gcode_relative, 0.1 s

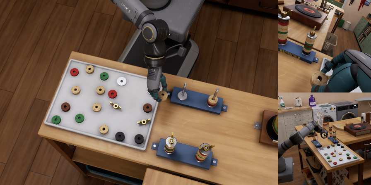R 513 247 115, 0 36 -93, 100 0 0, 16, tips 13 19 104, 13 59 105, 5 37 56. Base. Camera 920 394 1107, -35 -20 -92, -45 89 -2

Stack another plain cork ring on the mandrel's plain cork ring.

G91 G1 X-10.4 Y18.6 Z9.3 A-0.3 B-0.2 C0.8 S1.1
